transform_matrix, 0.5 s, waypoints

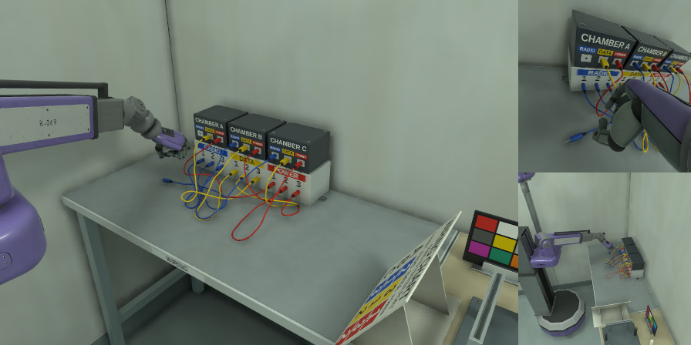R 654 318 861, 12 28 -95, 87 -49 -3, 5, tips 17 30 104, 18 65 104, 7 36 86, -8 32 78, -18 32 70. Base. Camera 7 -732 1423, 62 64 -46, 71 -70 -2
matrix: 0.474 0.872 0.121 0.654 0.826 -0.487 0.284 0.318 0.307 -0.035 -0.951 0.861; gripper: 0.005; thumb: 0.017 0.030 0.104; index: 0.018 0.065 0.104; middle: 0.007 0.036 0.086; ring: -0.008 0.032 0.078; little: -0.018 0.032 0.070
base: 0.000 0.000 0.000

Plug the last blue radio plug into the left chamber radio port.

matrix: 0.044 0.999 -0.021 0.645 0.968 -0.037 0.248 0.332 0.247 -0.032 -0.968 0.799; index: 0.018 0.066 0.105; middle: 0.007 0.036 0.087
